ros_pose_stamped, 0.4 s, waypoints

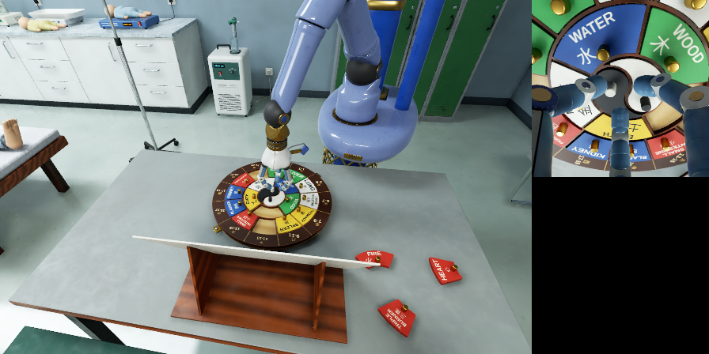R 404 -166 61, 1 -2 -100, 98 20 0, 29, tips 0 -23 146, 19 11 146, -20 11 146. Base. Camera 1010 92 659, -68 -33 -65, -41 91 -3
pose: {position: {x: 0.4036, y: -0.1662, z: 0.0614}, orientation: {x: 0.632, y: 0.775, z: -0.005, w: 0.009}}
gripper: {position: 0.0290}
thumb: {thumb_x: 0.0000, thumb_y: -0.0225, thumb_z: 0.1463}
index: {index_x: 0.0192, index_y: 0.0113, index_z: 0.1461}
middle: {middle_x: -0.0196, middle_y: 0.0111, middle_z: 0.1464}
base: {forward: 0.0000, left: 0.0000, turn_left: 0.000}

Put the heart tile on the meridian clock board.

pose: {position: {x: 0.4257, y: -0.0202, z: 0.0665}, orientation: {x: 0.553, y: 0.833, z: -0.006, w: 0.006}}
gripper: {position: 0.0299}
thumb: {thumb_x: 0.0000, thumb_y: -0.0229, thumb_z: 0.1463}
index: {index_x: 0.0192, index_y: 0.0114, index_z: 0.1464}
middle: {middle_x: -0.0196, middle_y: 0.0110, middle_z: 0.1467}
